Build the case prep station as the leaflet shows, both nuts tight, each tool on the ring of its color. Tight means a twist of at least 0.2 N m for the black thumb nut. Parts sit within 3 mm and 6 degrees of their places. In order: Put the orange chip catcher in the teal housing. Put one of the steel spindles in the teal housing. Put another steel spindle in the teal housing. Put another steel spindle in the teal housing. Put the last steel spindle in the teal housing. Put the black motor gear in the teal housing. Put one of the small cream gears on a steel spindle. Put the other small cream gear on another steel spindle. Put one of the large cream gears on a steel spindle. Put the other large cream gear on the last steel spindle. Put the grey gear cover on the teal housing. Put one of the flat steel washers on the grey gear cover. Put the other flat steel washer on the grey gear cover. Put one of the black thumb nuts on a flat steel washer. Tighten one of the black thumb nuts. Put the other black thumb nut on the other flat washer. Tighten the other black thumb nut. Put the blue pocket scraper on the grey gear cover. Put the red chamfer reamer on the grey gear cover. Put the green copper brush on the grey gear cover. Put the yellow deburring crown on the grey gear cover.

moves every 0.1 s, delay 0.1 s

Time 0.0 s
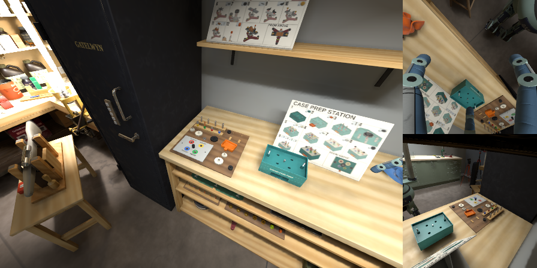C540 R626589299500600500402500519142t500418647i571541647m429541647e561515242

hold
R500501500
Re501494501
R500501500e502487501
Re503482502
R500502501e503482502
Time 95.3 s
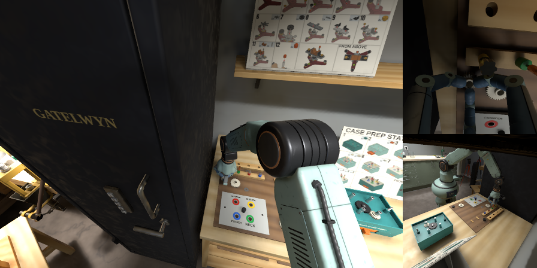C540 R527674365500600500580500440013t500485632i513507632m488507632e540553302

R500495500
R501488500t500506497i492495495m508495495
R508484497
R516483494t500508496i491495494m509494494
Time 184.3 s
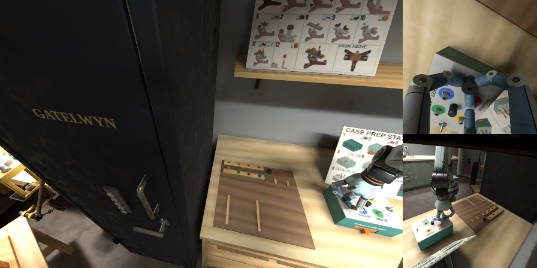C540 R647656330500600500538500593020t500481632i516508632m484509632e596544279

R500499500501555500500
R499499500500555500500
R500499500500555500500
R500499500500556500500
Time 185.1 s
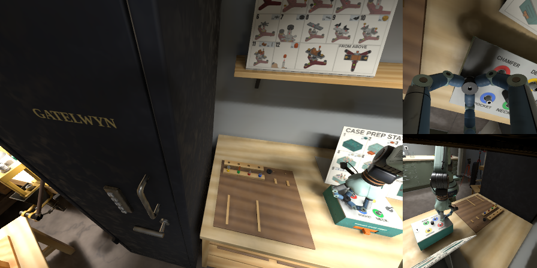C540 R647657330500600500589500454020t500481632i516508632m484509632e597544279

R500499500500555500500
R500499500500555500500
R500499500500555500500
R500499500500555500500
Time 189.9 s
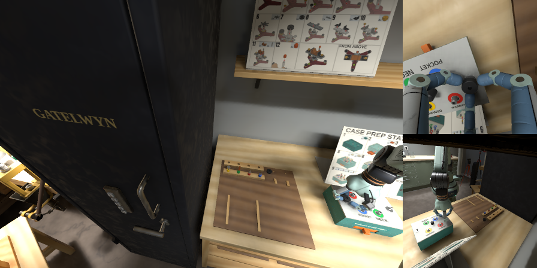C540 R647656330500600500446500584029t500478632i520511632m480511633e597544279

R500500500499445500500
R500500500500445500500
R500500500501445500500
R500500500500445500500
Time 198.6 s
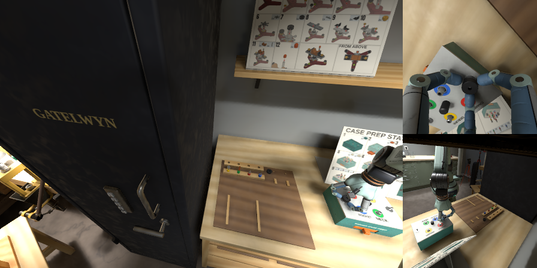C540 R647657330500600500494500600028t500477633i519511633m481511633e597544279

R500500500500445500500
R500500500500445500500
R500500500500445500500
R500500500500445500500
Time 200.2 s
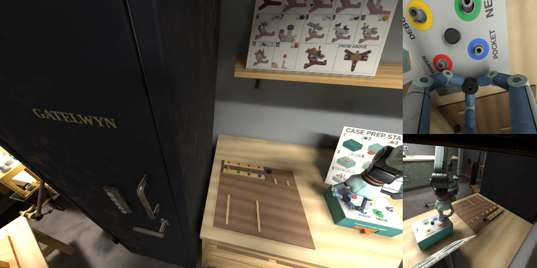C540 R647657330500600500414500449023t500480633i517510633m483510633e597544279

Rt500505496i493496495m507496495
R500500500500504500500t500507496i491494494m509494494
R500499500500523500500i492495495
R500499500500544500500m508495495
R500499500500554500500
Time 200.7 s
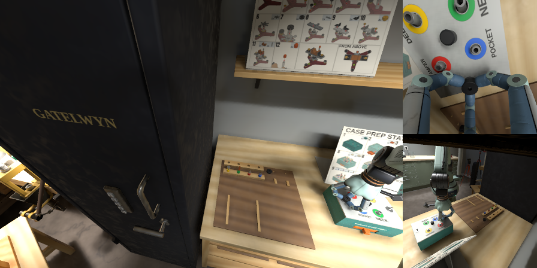C540 R647657330500600500408500461020t500481632i516508632m484509632e597544279

R500499500500555500500
R500499500500555500500
R500499500500555500500
R500499500500555500500
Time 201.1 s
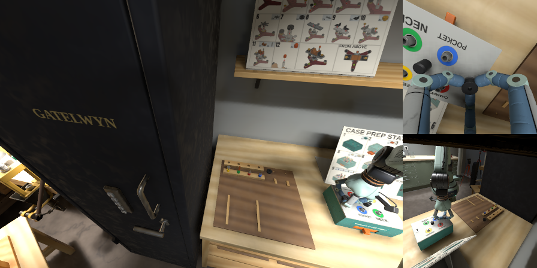C540 R647657330500600500409500541020t500481632i516508632m484510632e597544279

R500499500500555500500
R500499500500556500500
R500499500500556500500
R500499500500556500500i491497495m507494495
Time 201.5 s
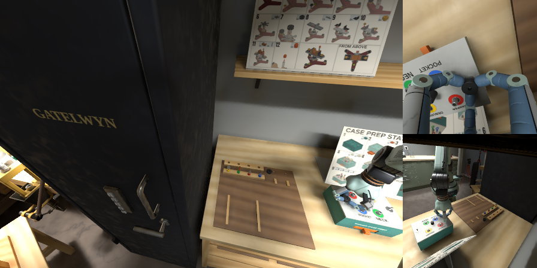C540 R647657330500600500468500595020t500481632i516508632m485510632e597544279

R500499500500556500500
R500499500500555500500
R500499500500555500500
R500499500500555499500
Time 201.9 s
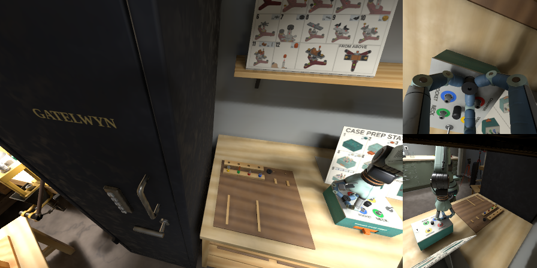C540 R647657330500600500548500588020t500481632i516508632m484509632e597544279

R500499500500555499500
R500499500501556500500
R500499500501556500500
R500499499500555500500
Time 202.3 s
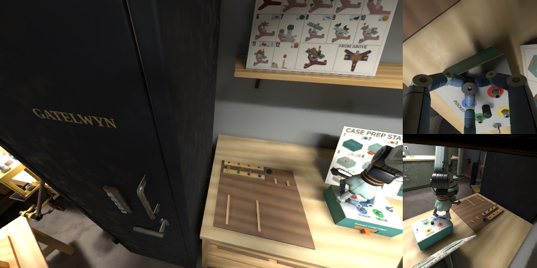C540 R647657330500600500597500523020t500481632i516509632m484509632e597544279

R500499500500555500500
R500499500500556500500
R500499500500555499500
R500499500500555499500
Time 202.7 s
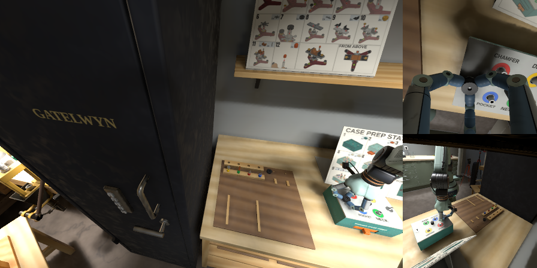C540 R647657330500600500583500444020t500481632i516509632m484509632e597544279

R500499500500556500500
R500499500500556500500
R499499500500555500500
R499499500500555500500
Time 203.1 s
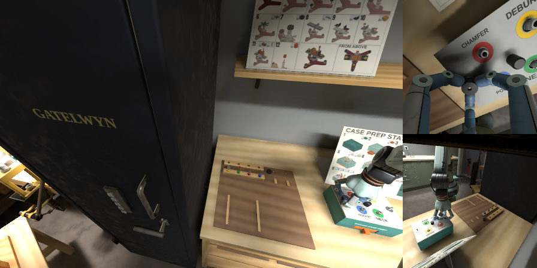C540 R647657330500600500515500401020t500481632i516509632m484509632e597544279

R500499500500552500500
R500499500500532500500
R500499500500511499500
Rt500504498i493498496m506494496
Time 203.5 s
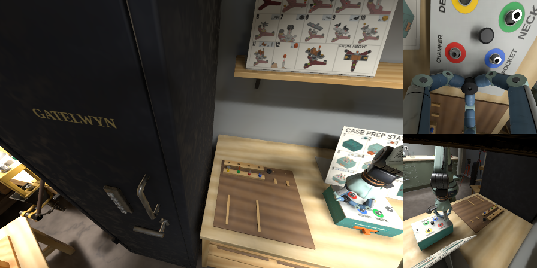C540 R647657330500600500449500414020t500481632i516509632m484509632e597544279

R499499500500500500500t500503498i494499497m505495497
Rt500503499i495499498m504496498
Rt500501499i498499499m502499499
Rt500499500i501500500m500501500
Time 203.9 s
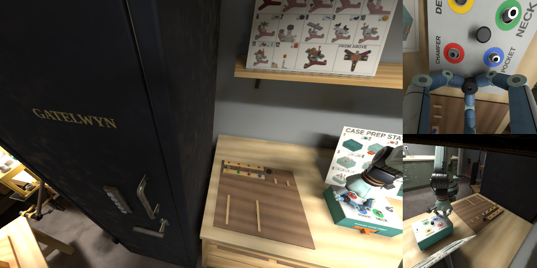C540 R647657330500600500448500415021t500480633i516509632m484509632e597544279

Rt500497500i503501500m498502500
R500500500m497502499
hold
Ri501501500
Ri501501500m499500501
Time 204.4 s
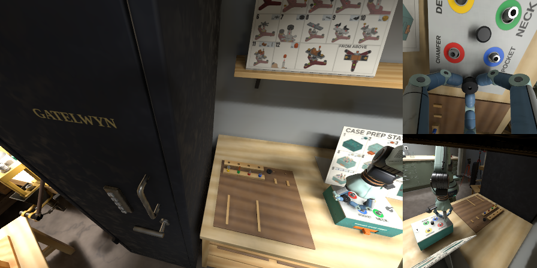C540 R647657330500600500448500415027t500478633i519510633m481511632e597544279

R500500500500496500500
R500500500500478500500
R500500500500457500500
R500500500500448500500i500501500
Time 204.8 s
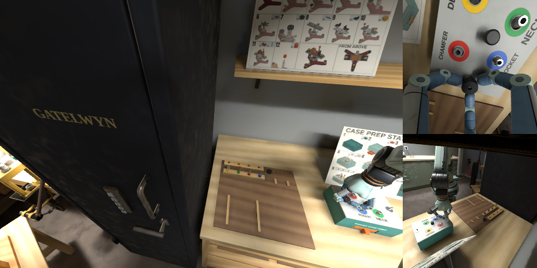C540 R647657330500600500469500405029t500477633i520511633m480511633e597544279

R500499500500446500500
R500499500500445500500
R500500500500445500500
R500500500500445500500
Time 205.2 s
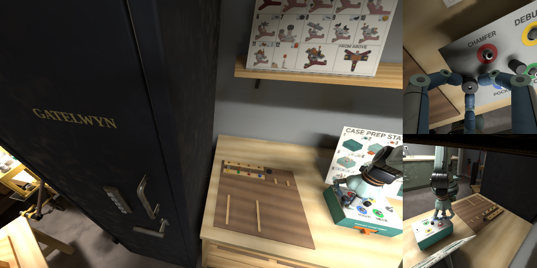C540 R647657330500600500547500412029t500477633i520512633m480511633e597544279

R500500500500445500500
R500499500500446500500
R500499500499445500500
R500500500499445500500
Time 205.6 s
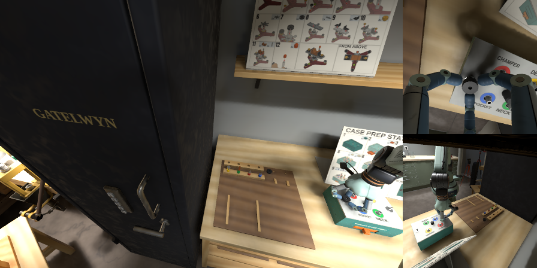C540 R647656330500600500597500474029t500477633i520512633m480511633e597544279

R500500500500446501500
R500500500500446501500
R500500500500445500500
R500500500500445500500
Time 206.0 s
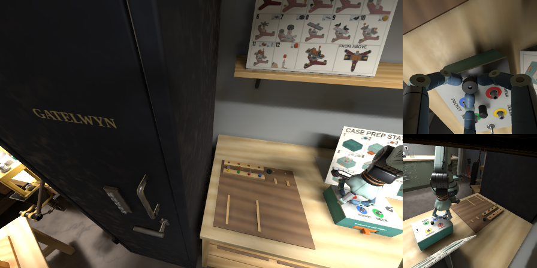C540 R647656330500600500585500553029t500477633i520512633m480511633e597544279

R500499500500445500500
R500499500500446500500
R500500500500446500500
R500500500500445500500
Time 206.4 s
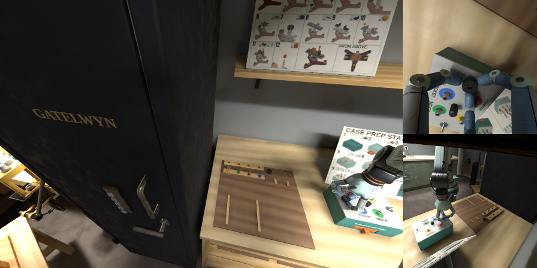C540 R647656330500600500519500598029t500477633i520512633m480511633e597544279

R500500500500445500500
R500499500500446500500
R500500500499446500500
R500500500499446500500
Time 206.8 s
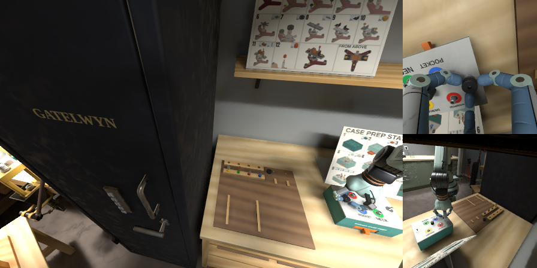C540 R647656330500600500442500582029t500477633i520512633m480511633e597543279

R500500501500448500500
R500499500500467500500
hold
R500500500
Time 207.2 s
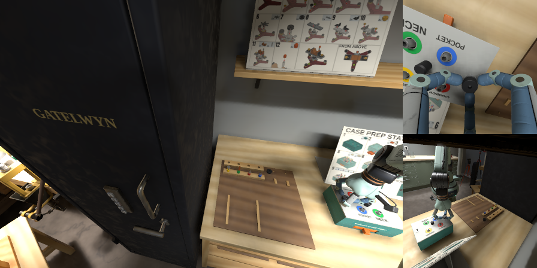C540 R647656330500600500406500535029t500477633i520512633m480511633e597544279

hold
Rt500505500i496497500m505498500
hold
Rt500505500i496497500m505498500
Rt500499500i498499500m500500499
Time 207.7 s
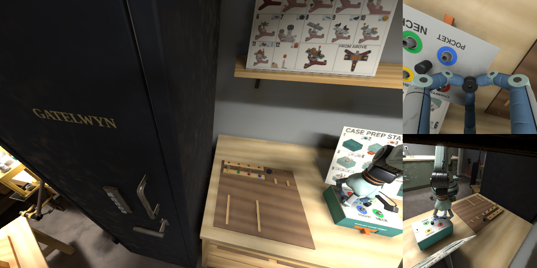C540 R647656330500600500406500535022t500481633i517510633m483510634e597544279

Rt500504496i493496495m508495494
Rt500510493i486492489m515491489
R500500500500503500500t500511493i486492489m515491489
R500499500501522500500t500509494i488493491m513493491
R500499500501543500500t500509495
